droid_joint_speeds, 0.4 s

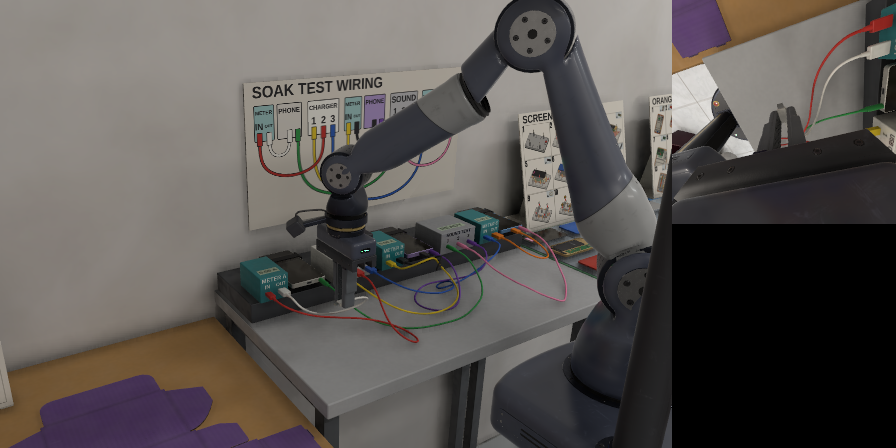R joints -36 34 91 0 55 -53, 413 262 97, 0 0 -100, 100 -1 0, 11. Torso joints 524. Base. Camera -379 798 591, 78 -51 -35, -54 -84 1

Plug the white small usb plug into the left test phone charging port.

[0.08, 0.11, -0.18, 0.01, 0.06, 1.27, 1.00, 0.000, 0.000, 0.000, 0.000]
